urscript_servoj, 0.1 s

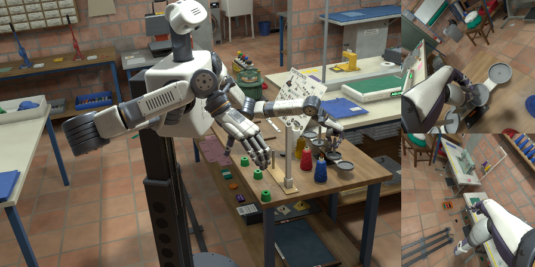R joints 65 110 -39 135 -92 78 -132, 358 -420 476, 0 0 -100, 96 -29 0, 96, tips 15 -12 123, 21 106 124, 4 106 125, -13 107 122, -28 104 102. L joints 19 31 -14 91 16 -70 30, 597 350 115, 0 1 -100, -96 -27 0, 2, tips 14 -37 124, 25 -54 126, 5 -55 125, -9 -40 59, -21 -39 53. Torso joints 830. Base. Camera 549 -1262 976, -31 84 -44, 95 30 -10
servoj([1.1417, 1.9192, -0.6771, 2.3498, -1.5976, 1.3677, -2.3043]) # right
rq_move(0) # right
set_thumb([0.015, -0.012, 0.123]) # right
set_index([0.021, 0.106, 0.124]) # right
set_middle([0.004, 0.106, 0.125]) # right
set_ring([-0.013, 0.107, 0.122]) # right
set_little([-0.028, 0.104, 0.102]) # right
servoj([0.3290, 0.5413, -0.2480, 1.5941, 0.2809, -1.2239, 0.5255]) # left
rq_move(248) # left
set_thumb([0.014, -0.037, 0.124]) # left
set_index([0.025, -0.054, 0.126]) # left
set_middle([0.005, -0.055, 0.125]) # left
set_ring([-0.009, -0.040, 0.059]) # left
set_little([-0.021, -0.039, 0.053]) # left
set_torso([0.830])
set_base([0.000, 0.000, 0.0000])

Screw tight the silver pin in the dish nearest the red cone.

servoj([1.1408, 1.9191, -0.6790, 2.3474, -1.5989, 1.3662, -2.3066]) # right
servoj([0.3644, 0.6848, -0.3051, 1.5064, 0.7579, -1.0388, -0.0240]) # left
rq_move(255) # left
set_thumb([0.017, -0.054, 0.118]) # left
set_index([0.022, -0.045, 0.122]) # left
set_middle([0.006, -0.049, 0.122]) # left
set_ring([-0.009, -0.040, 0.057]) # left
set_little([-0.021, -0.040, 0.051]) # left
